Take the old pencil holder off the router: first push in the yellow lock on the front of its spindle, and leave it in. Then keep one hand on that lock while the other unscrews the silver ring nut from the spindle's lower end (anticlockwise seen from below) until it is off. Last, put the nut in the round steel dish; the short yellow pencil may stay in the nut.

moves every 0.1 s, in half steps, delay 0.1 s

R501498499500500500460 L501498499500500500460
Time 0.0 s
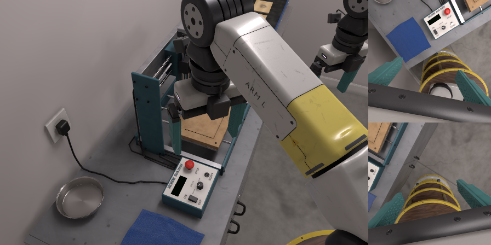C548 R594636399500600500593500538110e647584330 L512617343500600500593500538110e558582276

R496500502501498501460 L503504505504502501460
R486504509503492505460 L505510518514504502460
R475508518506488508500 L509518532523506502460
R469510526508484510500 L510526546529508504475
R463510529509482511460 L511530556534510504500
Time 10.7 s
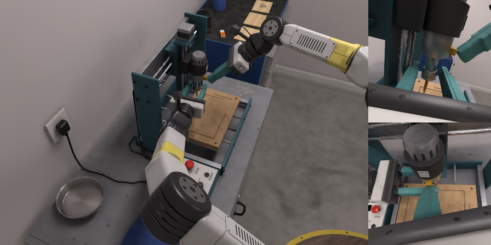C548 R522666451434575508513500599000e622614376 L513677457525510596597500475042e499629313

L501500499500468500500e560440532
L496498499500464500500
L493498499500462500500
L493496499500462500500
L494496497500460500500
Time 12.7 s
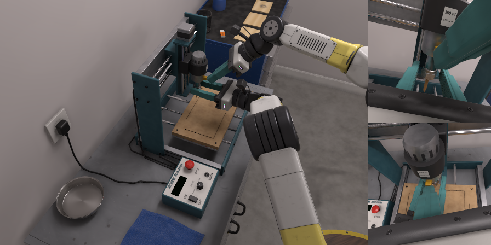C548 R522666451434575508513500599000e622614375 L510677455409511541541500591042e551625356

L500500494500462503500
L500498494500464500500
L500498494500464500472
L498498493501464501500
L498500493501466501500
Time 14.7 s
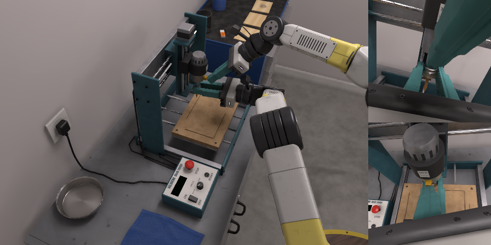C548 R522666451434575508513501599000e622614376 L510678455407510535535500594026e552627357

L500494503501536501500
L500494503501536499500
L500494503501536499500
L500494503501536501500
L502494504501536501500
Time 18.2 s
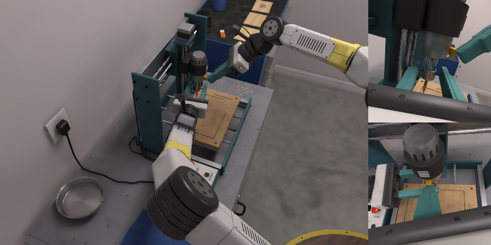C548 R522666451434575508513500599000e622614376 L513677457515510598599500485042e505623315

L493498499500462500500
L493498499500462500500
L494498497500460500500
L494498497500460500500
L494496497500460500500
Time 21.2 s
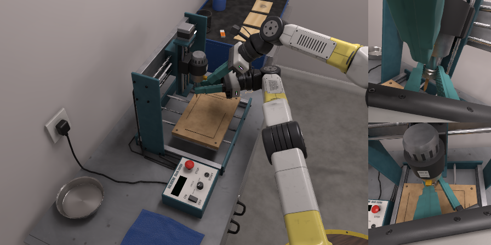C548 R522666451434575508513501599000e622614375 L510677454401510492492500600026e568655373

L499498499500522500500
L497498500500532500500
L497498500500534500500e451426462
L499498501500536500500
L499498501500536500500
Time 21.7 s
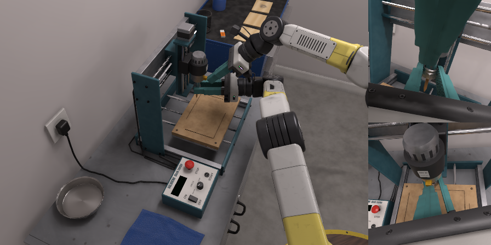C548 R522666451434575508513501599000e622614376 L510678455402510517517500599026e556634363

L499498501500536500500
L499498501500536500500
L500498503500536500500
L500498503500536500500
L500498503500536500500
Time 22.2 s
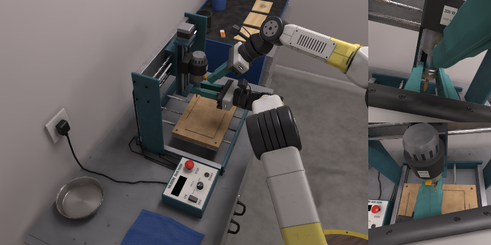C548 R522666451434575508513501599000e622614376 L510678456412510547547500588026e549622353

L500498503500536500500
L501498501500536500500
L503498503500536500500
L503498503500536500500
L503498503500536500500e458490463
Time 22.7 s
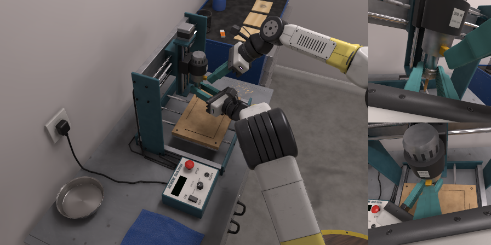C548 R522666451434575508513501599000e622614376 L511678456437510577577500563026e539611338

L503498503500536500500e456496463
L503498503500536500500
L503498503500536500500
L506498503500536500500
L506498503500536500500
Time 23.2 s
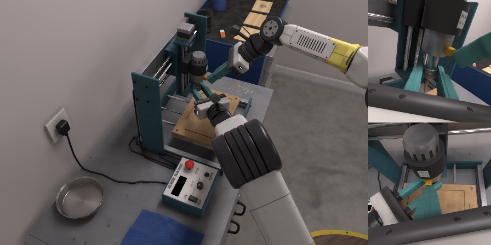C548 R522666451434575508513500599000e622614376 L511678457469510594595500532026e526611327

L506498503500536500500
L507498501501536499500
L509498502501536499500
L509500502500536500500
L510502501500534500500
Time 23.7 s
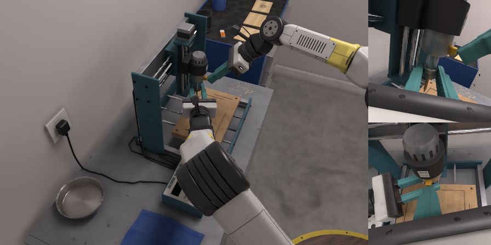C548 R522666451434575508513500599000e622614376 L512678457500510599600500500026e513616319

L510502501501534499500
L507502501501534499500e463550502
L507504501500532500500e488530519
L507506501500518500500
hold
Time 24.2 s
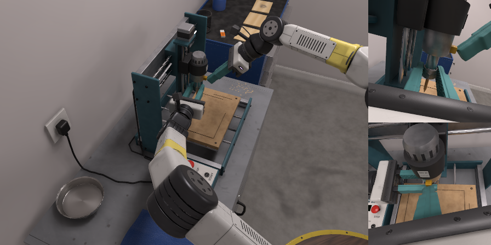C548 R522666451434575508513500599000e622614376 L513678457533510594594500467026e501628316

R494496497
hold
L506504500500502500512
L506502500
L506498500500500500516
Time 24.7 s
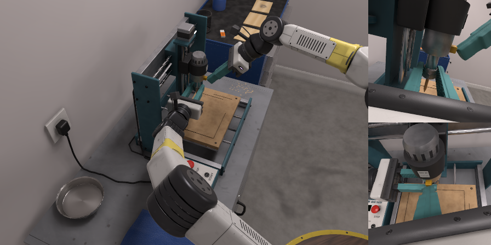C548 R522666451434575508513500599000e622614376 L513678457535510593594500465036e501629316

L504494501500500500500
L501494499500496500500
L499494499500482500500
L499494499500470500500
L501498499500466500500
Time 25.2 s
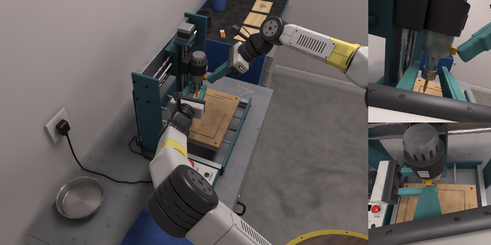C548 R522666451434575508513501599000e622614376 L513677457523510597597500477042e502626315

L499502499500464500500
L496500499500462500500
L494498497500462500500
L493498499500460500500
L493498499500460500500
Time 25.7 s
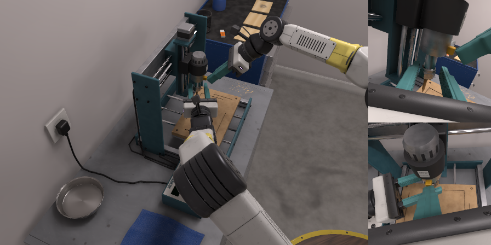C548 R522666451434575508513500599000e622614376 L513678457493510599600500507042e514616320

L494496497500462500500
L496496496500462500500
L496496496501460501500
L497498497501460501500
L496498499500460500500
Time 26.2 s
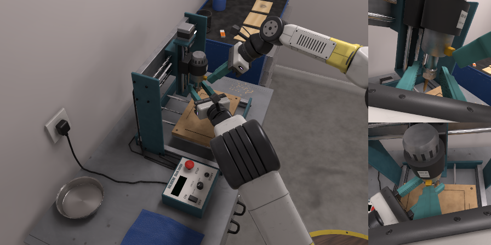C548 R522666451434575508513500599000e622614376 L511678457455510589589500545042e532611332

L494496497500460500500
L497496495501462499500
L497496495501462499500
L498498496500462500500
L498498496501462501500
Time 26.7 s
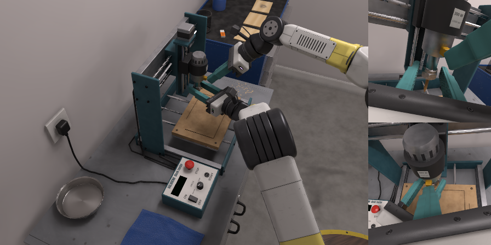C548 R522666451434575508513501599000e622614376 L510678456429511570570500571042e541613341

L497498495501462501500e527544551
L497498495500462500500
L498498493500462500500
L500498494500462500500
L498498493501462501500
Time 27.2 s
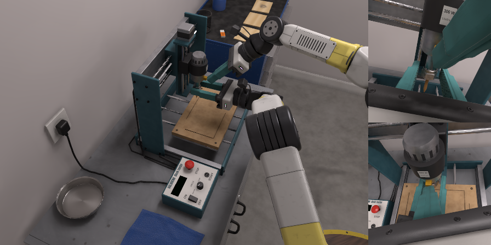C548 R522666451434575508513501599000e622614376 L510678455407511536537501593042e552626357

L498498493501464501500
L498498493500464500500
L498498493500464500472
L500498494501464501500
L500498494501466501500
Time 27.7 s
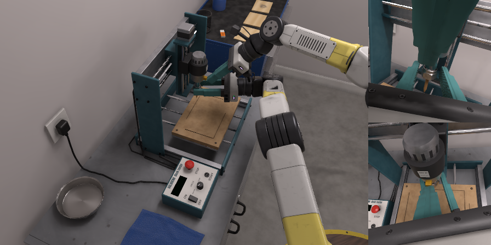C548 R522666451434575508513501599000e622614376 L509678454401511506506501600042e560641366

L501498493500478500500
hold
L498498496501500501500
L498498496501500501490
L498498496500500500490
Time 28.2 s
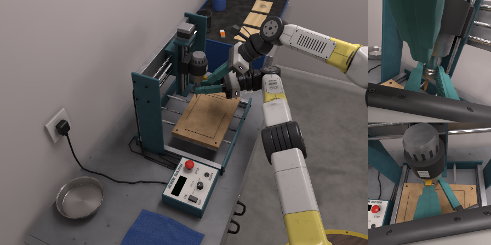C548 R522666451434575508513501599000e622614376 L510678454401510492492500600026e568656373

hold
L499498499501510501500
L499496499501524501500
L497496500500534500500
L497498500500536500500
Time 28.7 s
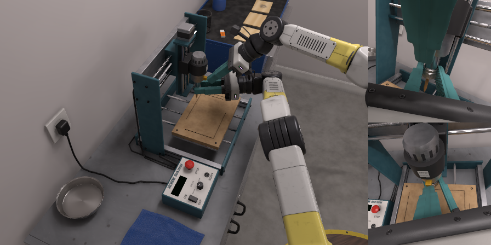C548 R522666451434575508513501599000e622614376 L510678454401510504504500600026e564647370

L499498501501536499500
L499498501501536499500
L499496501500536500500
L499496501500536500500
L500496503500536500500e462462458
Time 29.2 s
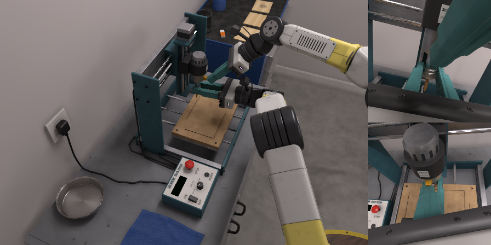C548 R522666451434575508513501599000e622614376 L510678455408510539539500592026e553626357

L500496503500536500500
L500496503500536500500
L501496501500536500500
L501496501500536500500
L501496501500536500500
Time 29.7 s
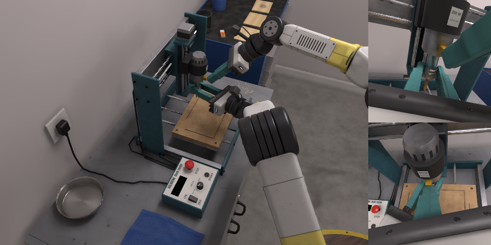C548 R522666451434575508513501599000e622614376 L510678456430510571572500570026e542614342

L503496503500536500500
L503496503500534500500
L503496503500534500500
L503496503500536500500
L504496501500536500500
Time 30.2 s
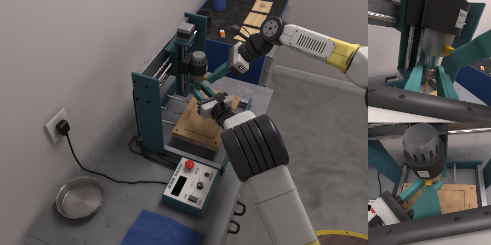C548 R522666451434575508513501599000e622614376 L511678457456510589590500544026e534610333

L506496503500536500500e446514467
L506496503500536500500
L506496503500536500500
L507498501500536500500
L509498502500536500500
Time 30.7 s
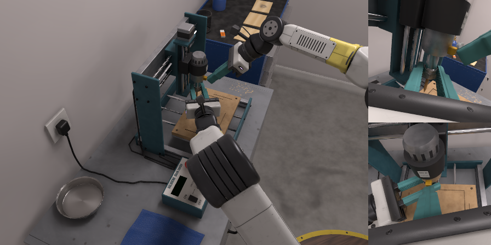C548 R522666451434575508513501599000e622614376 L512678457494510599600500506026e516615321

L509500502500536500500
L510502501501536499500
L507502501501536499500e450558490
L507502501501534499500e478538513
L507504501500528500500
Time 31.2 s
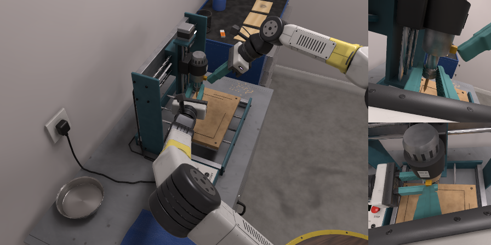C548 R522666451434575508513500599000e622614376 L513678457526510596596500474026e503626315

L507506501500514500500
hold
hold
L506502500500500500512
L506498500500500500516
hold
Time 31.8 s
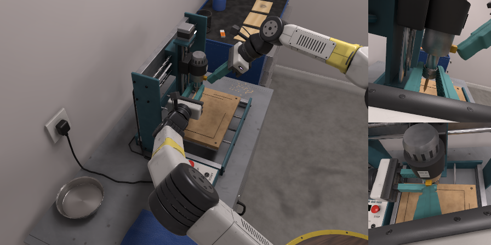C548 R522666451435575508513500599000e622614376 L513678457535510593594500465026e502628317

hold
hold
hold
hold
L501498499500498500500
L499496499500484500500
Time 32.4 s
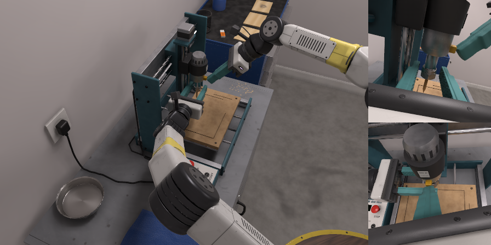C548 R522666451434575508513500599000e622614376 L514678457535510593594500465042e502628317

L497496500500470500500
L500498500500464500500
L501500499500464500500
L497500497500462500500
L494498497500460500500
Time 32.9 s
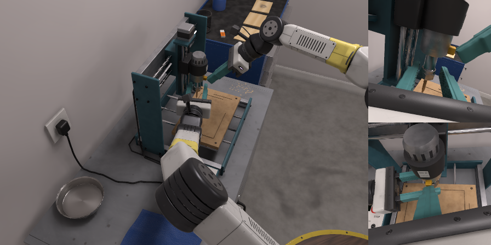C548 R522666451434575508513500599000e622614376 L513678457511510599599500489042e507621317

L493498499500460500500
L493498499500462500500
L494496497500462500500
L496496496500460500500
L496496496501460501500
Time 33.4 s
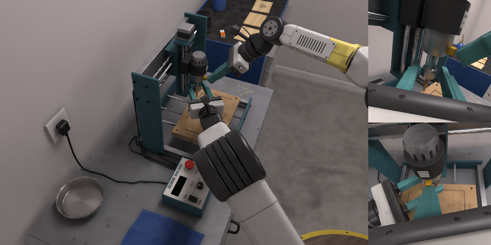C548 R522666451434575508513500599000e622614376 L512678457475511596597500525042e524612326

L497498497500462500500
L497498497500462500500
L497496497500460500500
L496498496501460499500
L496496496503462500500
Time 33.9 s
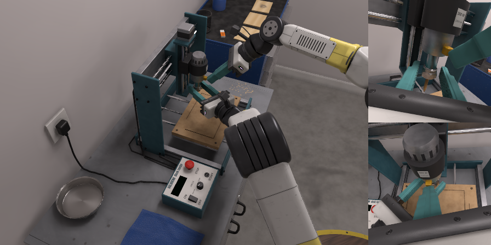C548 R522666451434575508513501599000e622614376 L511678457443511581582501558042e537611337

L497498495501462501500
L498498496500462500500
L497498495500462500500
L498498493500462500500e527546551
L498498493500462500500
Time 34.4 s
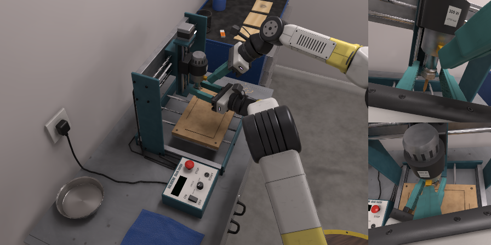C548 R522666451434575508513501599000e622614376 L510678456418510556556500583042e547618349

L498498493501462501500
L500498494501462501500
L498498493500464500500
L498498493500464500500
L498498493501464501472
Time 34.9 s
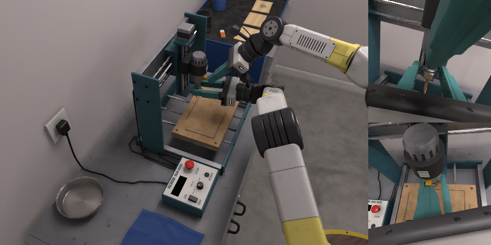C548 R522666451434575508513501599000e622614376 L509678455403511520520500598042e558636364

L500498494501464501500
L500498494501466501500
L501498493500478500500
hold
hold
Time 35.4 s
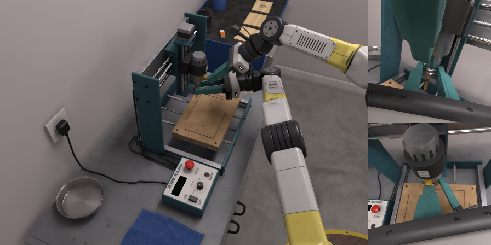C548 R522666451434575508513501599000e622614376 L510678454401511492492501600027e568655372

L498496496501500501490
L498496496501500501490
hold
L499496499500512500500
L499496499500524500500
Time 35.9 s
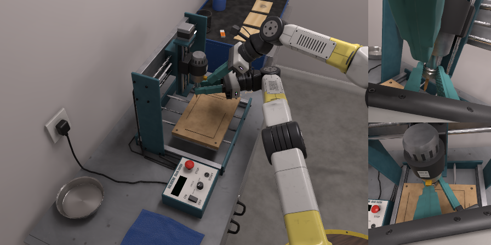C548 R522666451434575508513501599000e622614376 L510678454401510493493500600026e566652371

L497496500500532500500
L497496500500536500500
L499496501500538500500
L499496501500536500500
L499496501500536500500
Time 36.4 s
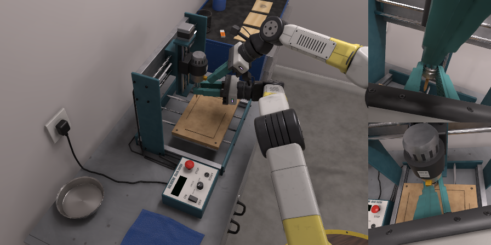C548 R522666451434575508513501599000e622614376 L510678455403510522522500597026e557633362

L499496501500536500500
L500496503501536499500e462460458
L500496503501536499500
L500496503500538500500
L501496501500538500500
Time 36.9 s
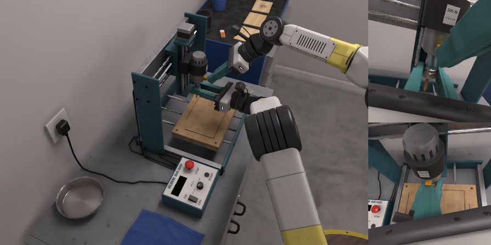C548 R522666451434575508513501599000e622614376 L510678456417510555555500583026e547619349

L501496501500536500500
L501496501501536501500
L503496503501536499500
L503496503500536500500
L503496503500536500500
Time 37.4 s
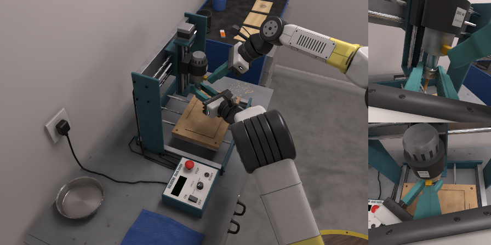C548 R522666451434575508513501599000e622614376 L511678457445511583584500555026e536610335

L503496503500536500500
L504496501501536501500
L506498503501536499500e445518469
L506502503501536499500
L506504503500536500500
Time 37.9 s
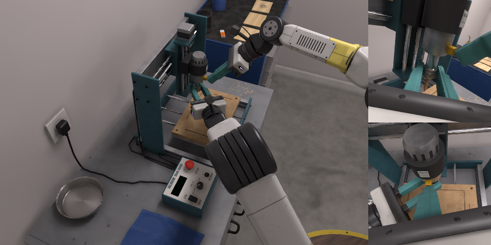C548 R522666451434575508513501599000e622614376 L512678457475511596597500525026e525611327

L507506501500536500500
L509508502500536500500
L506502500500530500500
hold
L503498500
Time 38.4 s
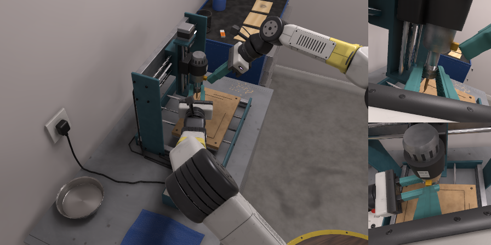C548 R522666451435575508513501599000e622614376 L513680457510511599600500490026e509620318

L503498500501500501500
hold
hold
L503500500500490500500
L501502499500480500500
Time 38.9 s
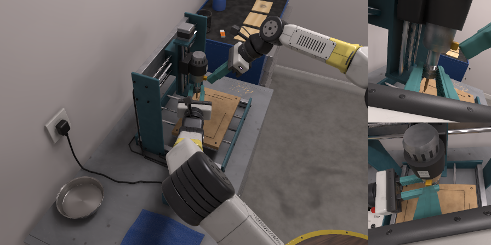C548 R522666451435575508513500599000e622614376 L513680457509511599600500491026e510619319

L501506499497476500500
L501510496492478500500
L503514494487480499500
L504520493486480498500
L505528488480482495500
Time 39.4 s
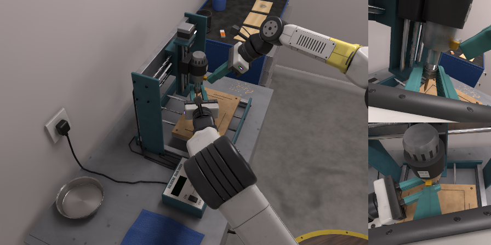C548 R522666451435575508513500599000e622614376 L512681457488515598599500512026e521612324

L501516490481484497500
L501518490481484497500
L502520489481486497500
L508514470483494495500
R496494496 L511510448481502494500
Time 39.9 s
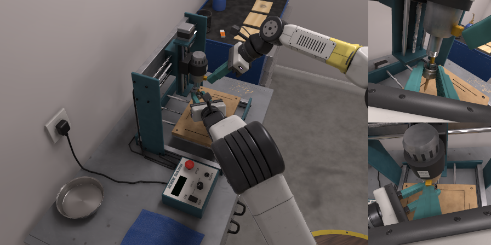C548 R522666451434575508513501599000e622614376 L513688455476531592597500525026e531607326

R508492491 L504504423478502491500
R525488485501500501540 L494502405474502490500
R546482479501500501540 L482500398474498490500
R557472476501500501540 L473498398474494490500
R557460479500500500540 L466498400474492490500
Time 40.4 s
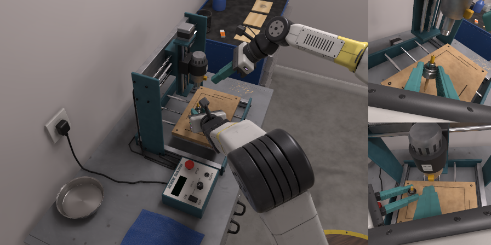C548 R527664448434575509513500599000e627609373 L512690434480552583597498525026e536596311

R550454478499500501540 L461498400474492490500
R541458481500500500540 L455500403475488489500
R536464484500500500531 L450500406477484487500
R526472489 L440504411477482487500
R518480492 L431508419478482486500
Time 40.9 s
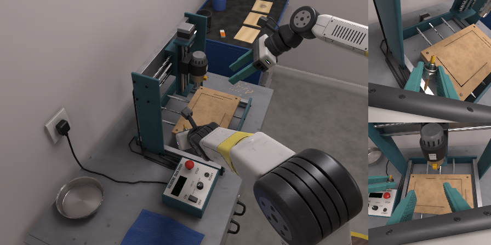C548 R540653443433574509514500599060e637601365 L501690407479572566593495536026e543589296

R511488494 L422512428478480486500
L416514435479480484500
L411518447479480484500
L408518455479480484500
L410520459482480484500
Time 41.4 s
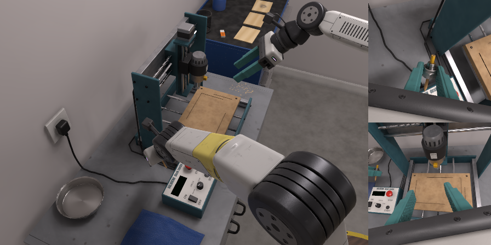C548 R542651442433574509513500599060e639599363 L476694388481588544583491555026e537592299

L409520461484480485500
L407518462482480487500
L409518464481480488500
L410520462482480490500
L410518462484480491500
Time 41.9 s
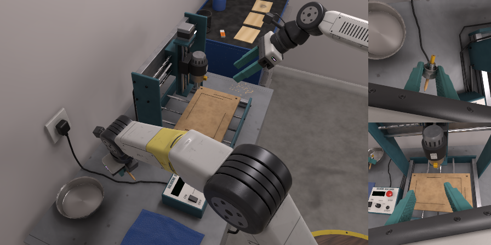C548 R542651442433574509513500599060e639599363 L453699379487596526571491570026e525601308

L409518464485478492500
L410518465487478494500
L422514470488482495500
L433510472490486499500
L451508480492488500500
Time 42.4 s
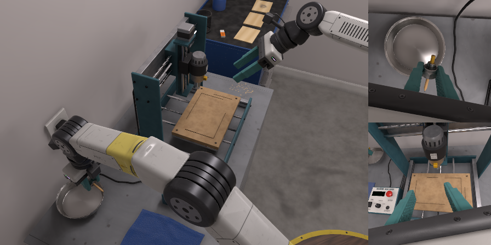C548 R542651442433574509513500599060e639599363 L428705369492599510555496583026e508620317

L467504486494492500500
L484500494499496501500
hold
hold
hold
